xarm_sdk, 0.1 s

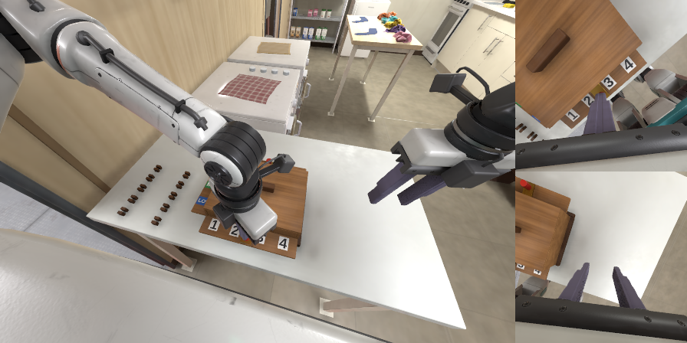R 391 -194 188, 10 2 -99, 21 -98 0, 51. L 277 84 93, 0 0 -100, -57 -82 0, 0. Base. Head 15 51. Camera 141 20 502, 61 16 -78, 26 -97 0
right.set_servo_cartesian([391.5, -193.9, 187.7, -179.8, -5.7, 11.9])
right.set_gripper_position(336)
left.set_servo_cartesian([277.4, 84.4, 92.9, -179.9, -0.1, -35.0])
left.set_gripper_position(0)
base.move(0.0, 0.0, 0.0)
head.move(14.9, 51.1)

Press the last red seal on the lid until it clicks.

right.set_servo_cartesian([393.6, -193.9, 187.9, -179.7, -5.6, 11.9])
right.set_gripper_position(339)
left.set_servo_cartesian([277.5, 84.4, 86.9, -180.2, 0.1, -35.1])
left.set_gripper_position(1)
base.move(0.1, -0.1, 0.0)
head.move(14.8, 51.1)
